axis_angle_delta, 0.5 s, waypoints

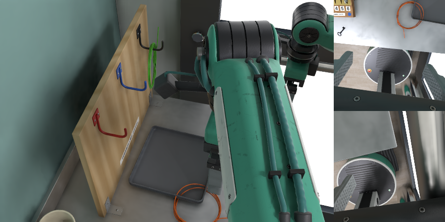R 483 -306 981, 0 0 -100, 0 -100 0, 110. L 572 93 1209, 0 0 -100, 0 -100 0, 110. Camera 530 454 1728, 23 -61 -76, -94 -33 -2

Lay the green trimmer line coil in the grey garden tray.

right position: 0.0 -0.5 -0.1
left position: 1.0 -2.1 -0.3; rotation: 0.15 -0.69 -0.71 5.4; gripper: 6.0
